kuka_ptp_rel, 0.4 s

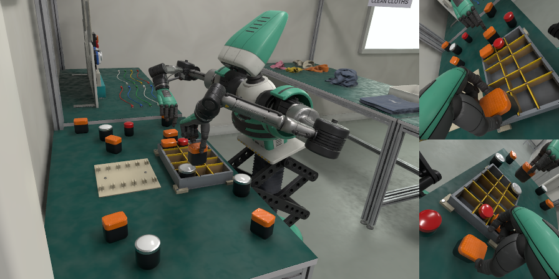R joints 114 72 -85 123 123 -71 -43, 412 -150 108, 1 0 -100, -5 100 0, 36, tips 15 12 125, 15 81 126, 6 44 74, -10 40 65, -21 40 59. L joints 124 73 -89 113 127 -77 -45, 452 202 152, 2 1 -100, -6 100 1, 25, tips 15 -19 124, 15 -72 125, 6 -45 63, -10 -43 56, -22 -42 51. Torso joints 126. Camera 864 1050 590, -43 -81 -40, -89 45 5

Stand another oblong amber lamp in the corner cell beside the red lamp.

R: PTP_REL {A1 -0.18, A2 -0.06, A3 -0.14, A4 -0.13, A5 -0.10, A6 0.10, A7 -0.17}
R: GRIP(36.0)
R: SET_ring({ring_x 0.0, ring_y 0.0, ring_z 1.2})
L: PTP_REL {A1 2.36, A2 0.83, A3 0.08, A4 15.38, A5 1.74, A6 5.07, A7 6.51}
L: GRIP(9.5)
SET_torso({t1 0.8})
